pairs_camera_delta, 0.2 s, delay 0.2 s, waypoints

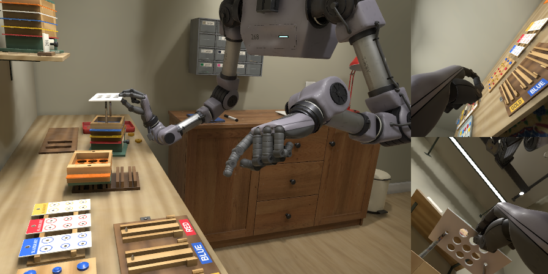R -321 -152 1241, -91 -30 -28, 38 -87 -30, 0, tips 15 41 123, 21 54 125, 5 52 125, -12 43 56, -28 40 51. L 98 76 560, -22 94 -26, 86 31 41, 0, tips 32 -78 94, 26 -110 121, 5 -40 64, -11 -38 59, -27 -36 54. Base. Camera 396, 5 -97 -26

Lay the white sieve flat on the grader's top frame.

R: position x=+0 y=+7 z=+1 rotation rx=-0.1 ry=+0.0 rz=-0.8 thumb thumb_x=+4 thumb_y=+27 thumb_z=-14 index index_x=-2 index_y=-19 index_z=-9 middle middle_x=+0 middle_y=-14 middle_z=-8 ring ring_x=+0 ring_y=-1 ring_z=+0 little little_x=+0 little_y=-1 little_z=+1 | L: position x=+0 y=+0 z=+0 thumb thumb_x=+0 thumb_y=+0 thumb_z=+0 index index_x=+0 index_y=+1 index_z=+0 middle middle_x=+0 middle_y=+0 middle_z=+1 ring ring_x=+0 ring_y=+0 ring_z=+0 little little_x=+0 little_y=+0 little_z=+0 | base forward=+0 left=+0 turn_left=+0.0
